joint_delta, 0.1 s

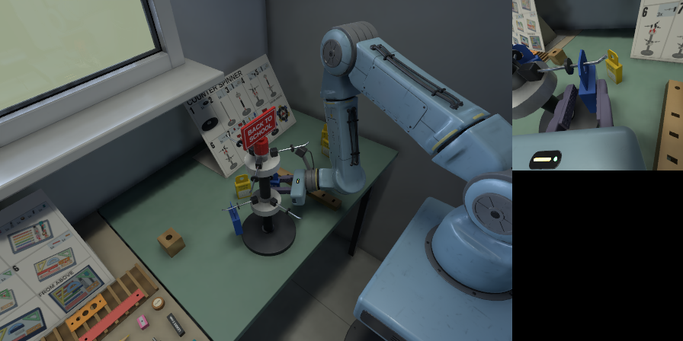R joints 18 70 5 131 100 110 -53, 533 29 120, 84 51 -18, 52 -86 0, 31. Torso joints 574. Base. Camera 126 475 738, 54 -49 -69, -73 -68 -8

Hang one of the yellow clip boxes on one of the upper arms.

R503499496495497496508500 B500500500
